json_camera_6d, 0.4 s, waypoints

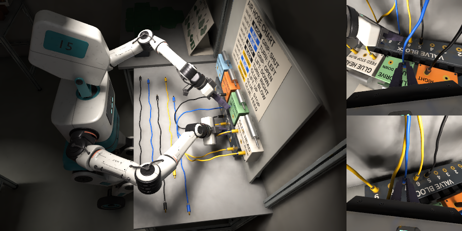R 264 84 1128, 68 7 73, -9 -98 18, 13. L 258 -49 1064, 73 56 39, -9 -49 87, 13. Base. Camera 1037, 0 -58 -82
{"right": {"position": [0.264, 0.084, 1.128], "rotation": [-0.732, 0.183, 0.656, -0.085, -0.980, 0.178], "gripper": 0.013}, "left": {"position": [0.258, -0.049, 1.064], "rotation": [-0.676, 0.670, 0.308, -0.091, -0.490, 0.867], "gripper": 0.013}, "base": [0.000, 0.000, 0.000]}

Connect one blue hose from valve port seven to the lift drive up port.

{"right": {"position": [0.267, 0.084, 1.128], "rotation": [-0.734, 0.187, 0.653, -0.092, -0.980, 0.177], "gripper": 0.025}, "left": {"position": [0.260, -0.049, 1.064], "rotation": [-0.672, 0.672, 0.312, -0.092, -0.494, 0.865], "gripper": 0.025}, "base": [0.001, 0.000, 0.000]}
